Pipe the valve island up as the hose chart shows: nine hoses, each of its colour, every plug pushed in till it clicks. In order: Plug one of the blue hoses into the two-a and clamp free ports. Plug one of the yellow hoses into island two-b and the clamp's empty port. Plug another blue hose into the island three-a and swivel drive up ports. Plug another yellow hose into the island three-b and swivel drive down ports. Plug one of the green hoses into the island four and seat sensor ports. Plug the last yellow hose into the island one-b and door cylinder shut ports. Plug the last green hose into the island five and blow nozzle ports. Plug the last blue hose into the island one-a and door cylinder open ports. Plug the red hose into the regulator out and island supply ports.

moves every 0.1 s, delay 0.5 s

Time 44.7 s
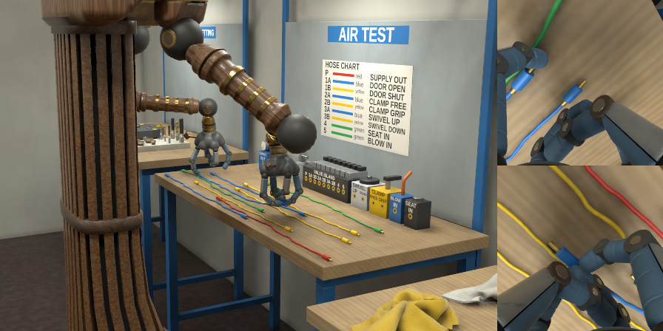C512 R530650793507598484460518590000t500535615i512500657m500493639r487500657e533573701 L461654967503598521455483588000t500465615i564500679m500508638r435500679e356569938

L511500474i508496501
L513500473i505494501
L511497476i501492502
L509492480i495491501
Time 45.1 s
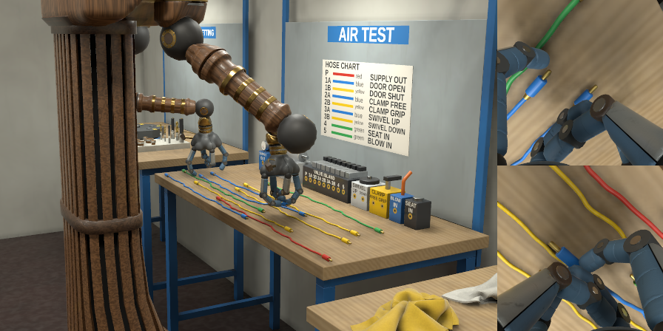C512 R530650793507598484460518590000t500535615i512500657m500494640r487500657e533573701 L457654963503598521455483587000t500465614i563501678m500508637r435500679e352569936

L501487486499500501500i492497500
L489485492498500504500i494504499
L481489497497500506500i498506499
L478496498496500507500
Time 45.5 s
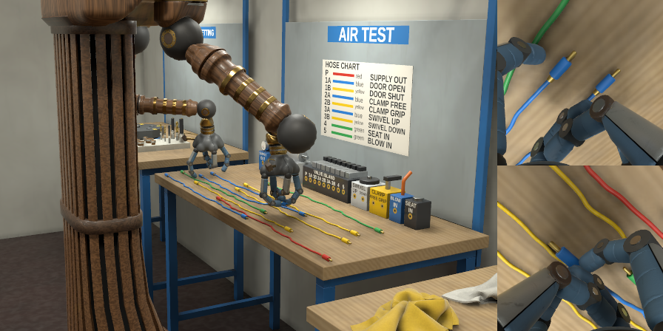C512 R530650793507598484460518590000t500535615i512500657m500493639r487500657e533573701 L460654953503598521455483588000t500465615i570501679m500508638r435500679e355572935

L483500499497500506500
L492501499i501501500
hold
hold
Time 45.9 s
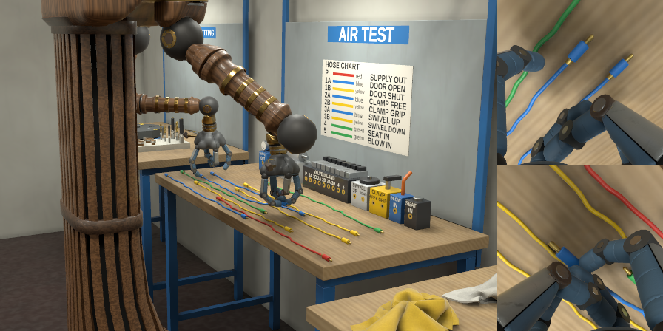C512 R530650793507598484460518590000t500535615i512500657m500494639r487500657e533573701 L460649947500598520455483588000t500465614i564495680m500508637r435500679e356572936

hold
L500501499t500500501m500501498
L500503498499499500500
L500504498t500501503m500501498
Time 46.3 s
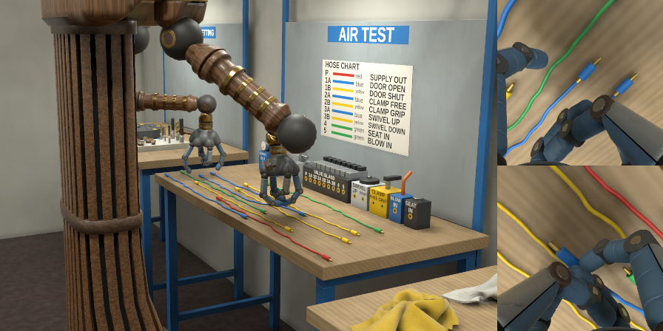C512 R530650793507598484460518590000t500535615i512500657m500494640r487500657e533573701 L453649947493598516457483588000t500465615i564499679m500508638r435500679e355569937

L500504499m500501498
hold
L499500498t500500501
hold
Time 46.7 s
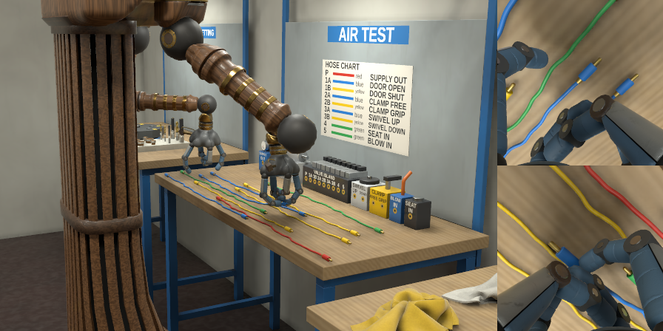C512 R530650793507598484460518590000t500535615i512500657m500493639r487500657e533573701 L454649947493598516457483588000t500465614i565500679m500508638r435500679e355569937

Lt500500501
Li498500500m500501500r501500500
Lt500501503i499500501m500501499
hold
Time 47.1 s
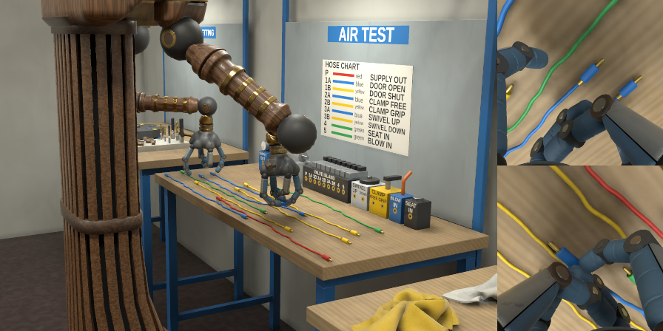C512 R530650793507598484460518590000t500535615i512500657m500494640r487500657e533573701 L454651947493599515456483588000t500465614i565500679m500507639r435500679e355570937

Li498500500r502500500
Lt500500501r502500500
Li498500500r502500500
Lt500500501i498500500r502500500
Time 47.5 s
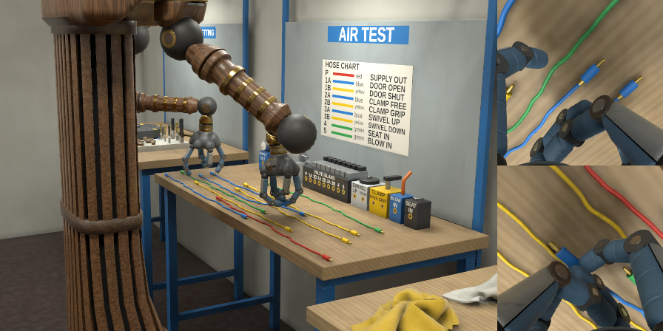C512 R530650793507598484460518590000t500535615i512500657m500493639r487500657e533573701 L454651946493599515456483588000t500465614i564500679m500507640r435500679e355570937

Li498500500r502500500
Lt500500503i498500500r502500500
Li498500500r502500500
Li498500500r502500500
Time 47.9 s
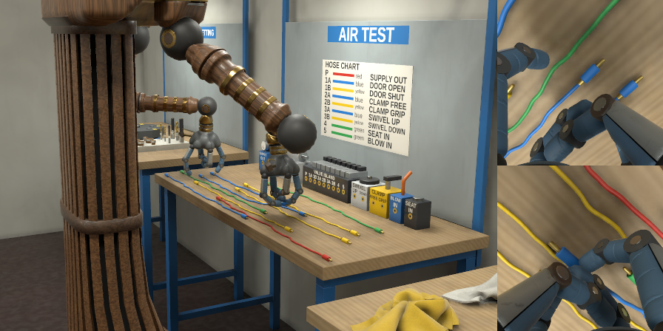C512 R530650793507598484460518590000t500535615i512500657m500494640r487500657e533573701 L454651946493599515456483588000t500465614i562500679m500507640r437500679e355570937

Lt500501502i498500500r502500500
Li498500500r502500500
Lt500501506i488500498m500506492r512500498
L499500499
L499501500t500500507i488500497m500506491r512500497
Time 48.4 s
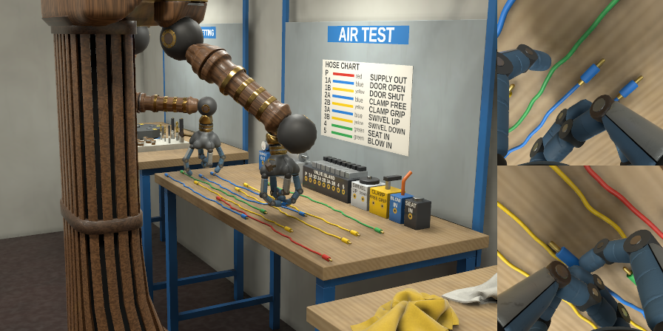C512 R530650793507598484460518590000t500535615i512500657m500493639r487500657e533573701 L454651946493599515456483588000t500465614i560500680m500506640r439500679e355570937

L499504500i489500497r511500497
L499506500i489500496r511500496
L499507500t500501504i489500496m500506491r511500496
L499507500i489500496r511500496
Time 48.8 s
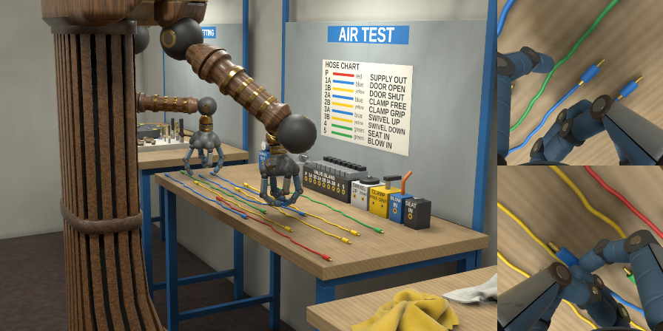C512 R530650793507598484460518590000t500535615i512500657m500494640r487500657e533573701 L454651946493599515456483588000t500465615i553500679m500507640r446500678e355570937

L499508500i489500495r511500495
L499509501t500501505i490500495r510500495
L499509501i490500495r510500495
L499509500t500501506i490500494r510500494
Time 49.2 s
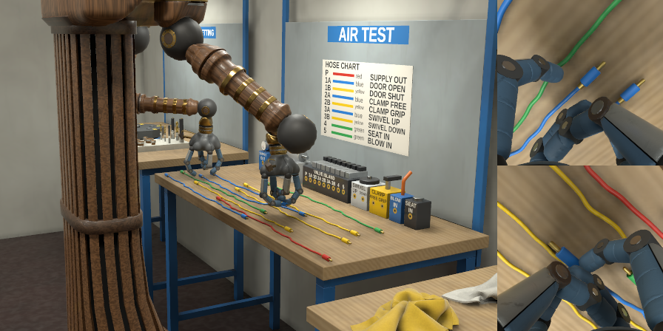C512 R530650793507598484460518590000t500535615i512500657m500493639r487500657e533573701 L453653947493599515456483588000t500465616i539500675m500506640r460500674e355571936

L498508500t500501507i490500494m500506492r510500494
L498506500i491500494r509500494
L499505500i491500494r509500494
L500504500t500501504i491500493r509500493e503505498
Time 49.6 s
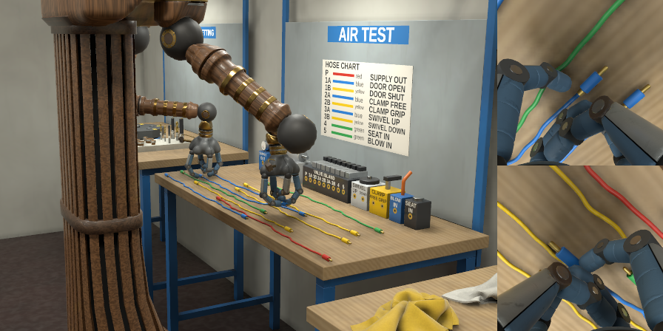C512 R530650793507598484460518590000t500535615i512500657m500494640r487500657e533573701 L453657947493599515456483588000t500465615i526500669m500507639r473500668e355572936

Lt500501503i492500493r508500493
Li492500493r508500493
L500501500501500500500t500501504i492500493r508500493
Lt500500505i492500493r508500493
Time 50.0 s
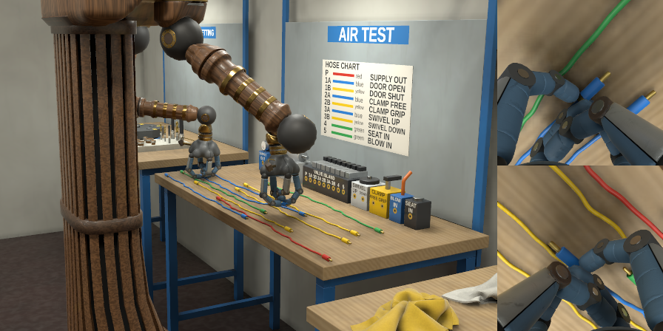C512 R530650793507598484460518590000t500535615i512500657m500493639r487500657e533573701 L453661948492599515456483588000t500465615i514500661m500507640r485500661e355573935

L500499499
L500497500
R499499499 L500494500
L500490499
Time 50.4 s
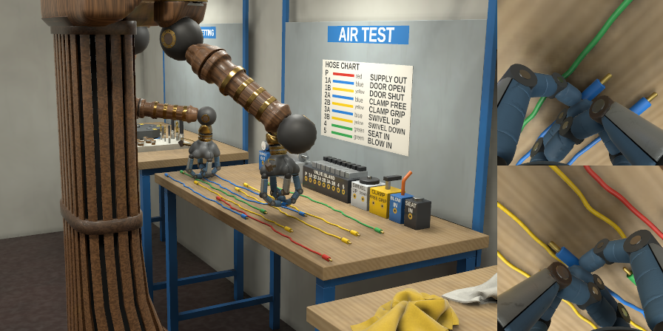C512 R530650793507598484460518590000t500535615i512500657m500494640r487500657e533574701 L452661948492599515456483588000t500466615i512500657m500507640r488500657e355574935

L500486498
L499484499
L499481499
L500480499
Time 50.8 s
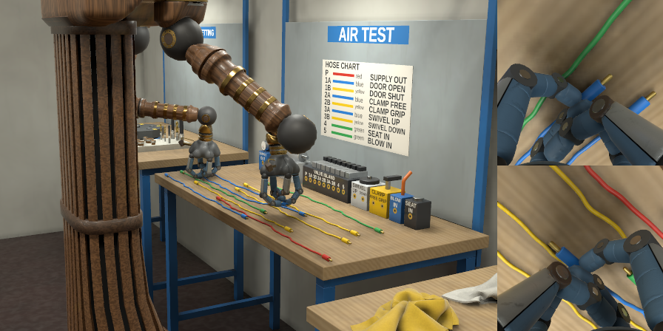C512 R530650793507598484460518590000t500535615i512500657m500493639r487500657e533574701 L453661948492598515456483588000t500465615i511500657m500507639r489500656e356573935

L500487499
hold
hold
hold
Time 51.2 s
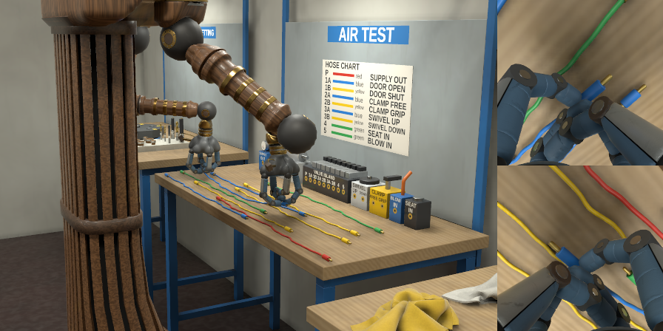C512 R529650793507598484460518590000t500535615i512500657m500493639r487500657e533574701 L453655948492598515456483588000t500465615i511500657m500507640r489500656e355572936

R502498500500498500500 L504496498500501500500
R505495501500496500500 L510492496500504500500
R510492502500493500500 L519487494500508500500
R514489503500489500500 L528482492500510500500
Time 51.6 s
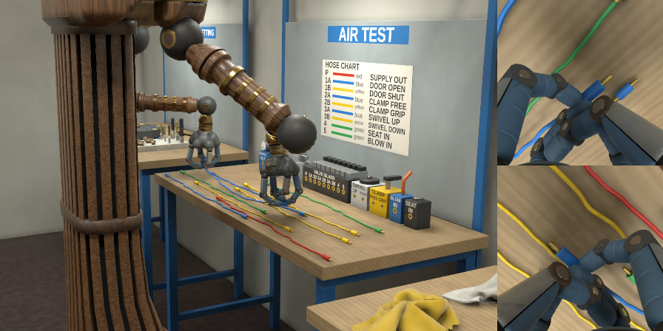C512 R529650793507598484460518590000t500535615i512501657m500493640r487501657e533574701 L453650948492598515456483588000t500465615i511500657m500507639r489500656e355570937

R518486505500486500500 L535478490500513500500
R521483506500485500500 L539476488501515500500
R522482506501484500500 L540476486501515500500
R522482506501484499500 L540477485500515500500
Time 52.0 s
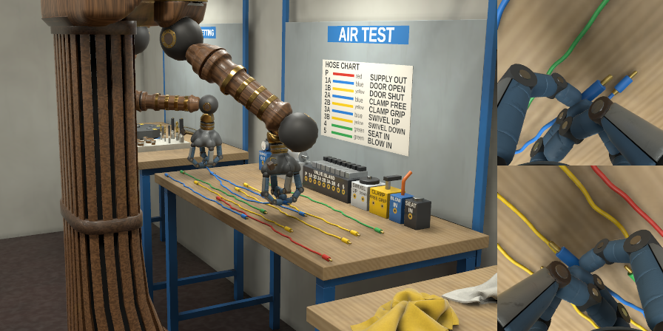C512 R531649793508598484456518588000t500535615i512501657m500493639r487501657e534572701 L456648947493598516460483590000t500465615i511500657m500507640r489500656e356569938

R522482505500484499500 L540481480500516499500
R522482506500483500500 L539487475500516499500
R523485505500484500500 L538493469500515499500
R525488503500484499500 L537497466501515499500
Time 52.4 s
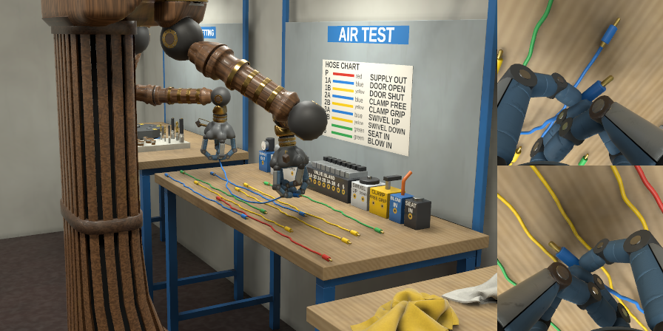C512 R540643796511598485438518576000t500535615i512501657m500494640r487500657e540565703 L472639943496598517479482596000t500465615i511500657m500507639r489500656e370565946

R527492501501484499500 L537499463501516499500
R528495499501484500500 L537500462500515499500
R529498498500484500500 L537500462500515499500
R531500498501484499500 L537500462500515499500
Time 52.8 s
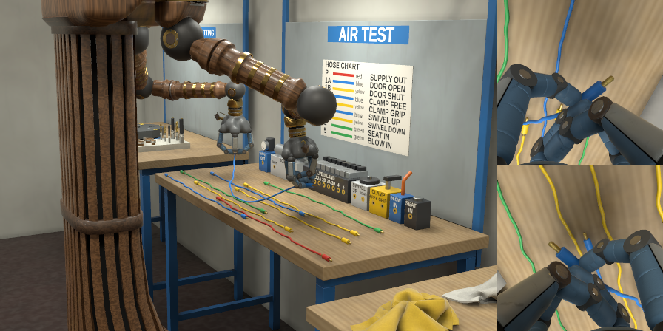C512 R550635799515598489421519558000t500535615i512501657m500493639r487500657e546554704 L490632933500598518503482598000t500465615i511500657m500507640r489500656e388562951

R531501498501484499500 L537499462500515499500
R530500497501484499500 L536499463500516499500
R528502498501484499500 L536500463500516499500
R525504498500484499500 L536501464500515499500
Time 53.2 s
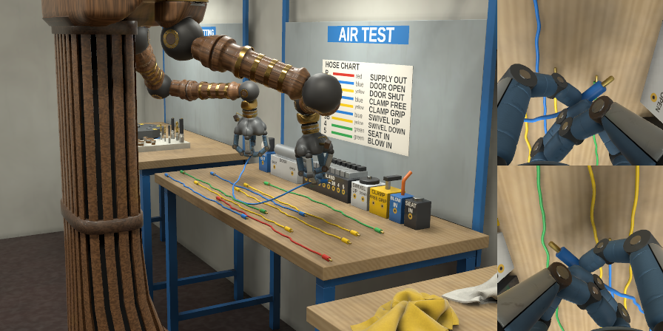C512 R563632800517598493409519537000t500535615i512501657m500494640r488500657e549545702 L507632917505598518525481595000t500465615i511500657m500507639r489500656e407561951

R519508498500484499500 L535502465500515499500
R514512499501483499500 L532504468500516499500
R509515499501483499500e501497501 L527510472500516498500
R506517499501484499500e501500503 L523516477500515498500
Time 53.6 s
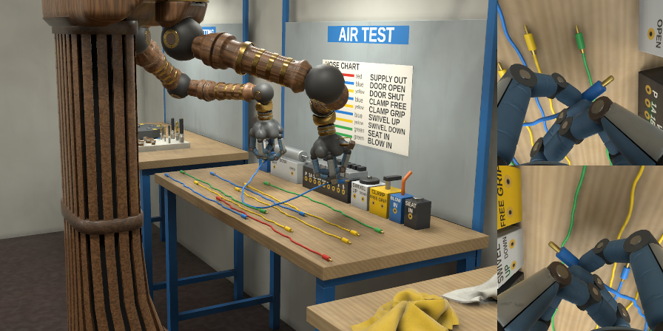C512 R577633799519598498403519513000t500535615i512501657m500493639r488500657e550539700 L523632900509598517547481586000t500465615i511500657m500507640r489500656e428561947

R505518499500484499500e500503502 L518521482500515499500
R505518500500484499500 L515524486500515499500
R504515500501486499500 L513523489500514498500
R503512500501488500500 L511520491499512498500
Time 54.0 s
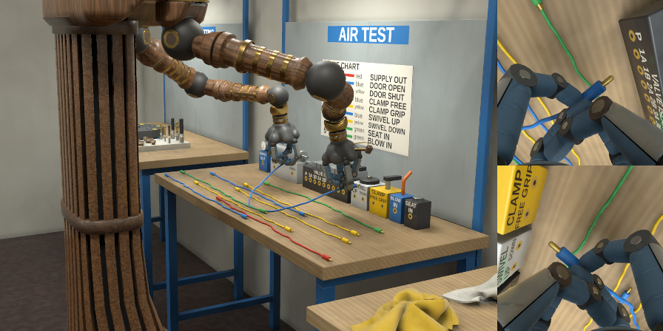C512 R585638798520598503403520488000t500535615i512501657m500494640r488500657e551537699 L539634885512598515566481572000t500465615i511500657m500507639r489500656e446559940

R502508500500492500500 L507513493499509499500
R501505500500495499500 L503507497500505499500
L500503500500502499500
L499501500
